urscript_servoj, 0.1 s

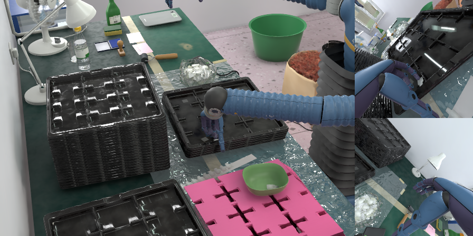R joints 98 56 -56 104 -109 96 -139, 750 -361 1124, 0 0 -100, 100 0 0, 116, tips 15 -27 139, 23 111 142, 6 111 142, -11 112 137. L joints 98 43 -88 75 118 -76 -64, 858 273 842, 0 8 -100, 5 100 8, 60, tips 21 28 139, 25 -70 143, 5 -24 101, -8 -21 90. Torso joints 230. Camera 1357 1659 1919, -21 -81 -55, -95 29 -6
servoj([1.7151, 0.9744, -0.9803, 1.8101, -1.9095, 1.6724, -2.4314]) # right
rq_move(0) # right
set_thumb([0.015, -0.027, 0.139]) # right
set_index([0.023, 0.111, 0.142]) # right
set_middle([0.006, 0.111, 0.142]) # right
set_ring([-0.011, 0.112, 0.137]) # right
servoj([1.7104, 0.7574, -1.5353, 1.3176, 2.0554, -1.3210, -1.1185]) # left
rq_move(124) # left
set_thumb([0.021, 0.028, 0.139]) # left
set_index([0.025, -0.070, 0.143]) # left
set_middle([0.005, -0.024, 0.101]) # left
set_ring([-0.008, -0.021, 0.090]) # left
set_torso([0.230])

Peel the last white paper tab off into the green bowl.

servoj([1.7104, 0.7571, -1.5365, 1.3182, 2.0532, -1.3206, -1.1186]) # left
rq_move(121) # left
set_index([0.024, -0.073, 0.142]) # left
set_middle([0.005, -0.024, 0.100]) # left
